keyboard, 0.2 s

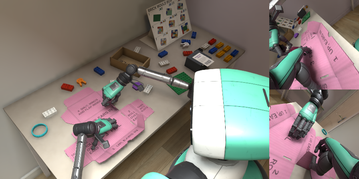R -81 901 738, -19 98 0, -76 -15 -63, 3, tips 18 34 104, 18 62 104, 7 43 68, -10 40 60, -21 39 54. L -91 941 570, -5 100 5, -62 1 -79, 96, tips 15 29 113, 21 -122 114, 4 -124 113, -13 -122 111, -28 -117 92. Base. Camera 945, 4 73 69, 100 -5 0

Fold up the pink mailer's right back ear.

R> d9 r1 w8 i1 q2 l3 z2 thumb 0 1 1 index 0 -1 1 middle 0 1 0
